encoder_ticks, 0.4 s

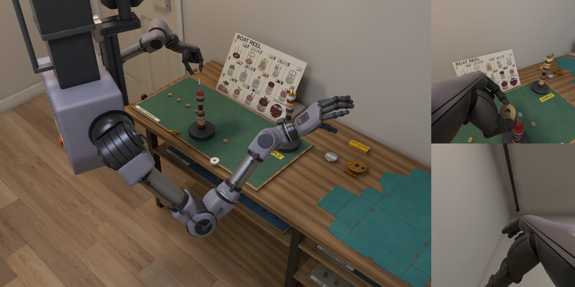R joints 26 14 111 138 30 -136, 684 -318 495, 92 -36 -18, 16 -9 98, 96, tips 15 -12 123, 26 105 124, 5 106 125, -16 106 122, -40 102 103. L joints 10 54 122 58 -74 53, 512 366 324, 7 -49 -87, -97 -24 5, 16, tips 14 -22 125, 22 -60 126, 5 -45 63, -12 -43 56, -28 -40 50. Torso joints 491. Base. Camera -134 -1170 1369, 32 68 -66, 90 -44 -1
2342,2211,3305,3617,2392,504,96,15,-12,123,26,105,124,5,106,125,-16,106,122,-40,102,103,2161,2667,3430,2709,1211,2646,16,14,-22,125,22,-60,126,5,-45,63,-12,-43,56,-28,-40,50,491,0,0,2048

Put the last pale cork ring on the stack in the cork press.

2342,2211,3305,3617,2391,504,96,15,-12,123,26,105,124,5,106,125,-16,106,122,-40,102,103,2180,2614,3437,2675,1167,2639,0,17,-37,121,21,-46,121,5,-45,63,-12,-44,56,-27,-40,51,491,0,0,2048
